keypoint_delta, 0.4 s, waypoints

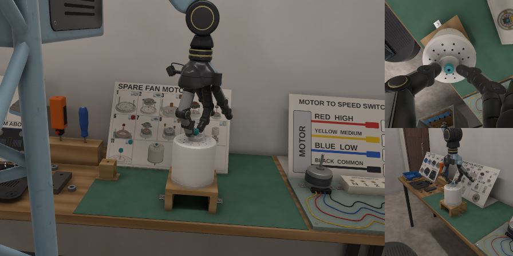R 26 277 851, 0 100 -1, 60 0 80, 26, tips 0 -26 176, 30 122 159, 0 23 178, -30 124 157. Base. Camera 1285, 2 32 95, 100 -6 0

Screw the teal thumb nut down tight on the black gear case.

R503499500512500487487501509t500500500i500504496m500500500r500500500
